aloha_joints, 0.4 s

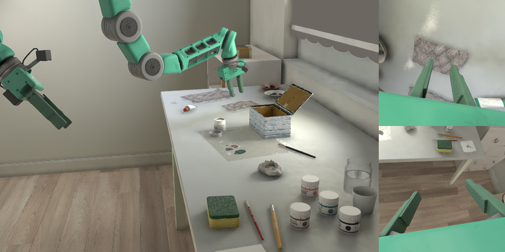R joints 3 -53 62 105 60 -98 143, 411 -142 225, 50 46 -74, 84 -46 28, 104. L joints 88 10 8 86 145 109 46, 23 781 58, 1 24 -97, -19 -95 -24, 36. Torso joints 389. Base. Camera 1324 -498 502, -75 59 -30, 62 78 -3
[1.531, 0.168, 0.137, 1.507, 2.535, 1.904, 0.809, 0.35, 0.059, -0.929, 1.077, 1.826, 1.041, -1.717, 2.502, 1.00, 0.389, 0.000, 0.000, 0.000]

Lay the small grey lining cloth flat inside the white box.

[1.546, 0.174, 0.132, 1.493, 2.538, 1.888, 0.807, 0.35, 0.058, -0.929, 1.076, 1.826, 1.039, -1.716, 2.503, 1.00, 0.389, 0.000, 0.000, 0.000]
